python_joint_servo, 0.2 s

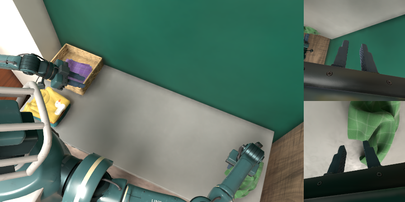R joints 70 83 -82 63 -89 78 -9, 373 -666 867, 0 -4 -100, -19 -98 4, 36. L joints 91 57 -89 131 77 -45 21, 415 60 1022, 38 -65 -66, 86 50 0, 25. Torso joints 373. Base. Camera -15 -396 1911, 46 15 -88, 39 -92 5
right.servo_j([1.228, 1.448, -1.425, 1.092, -1.556, 1.369, -0.165])
right.gripper.move(0.036)
left.servo_j([1.592, 0.995, -1.547, 2.289, 1.341, -0.780, 0.362])
left.gripper.move(0.025)
torso.move(0.373)
base.move(0.000, 0.000, 0.000)

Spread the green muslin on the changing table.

right.servo_j([1.218, 1.436, -1.423, 1.074, -1.554, 1.367, -0.023])
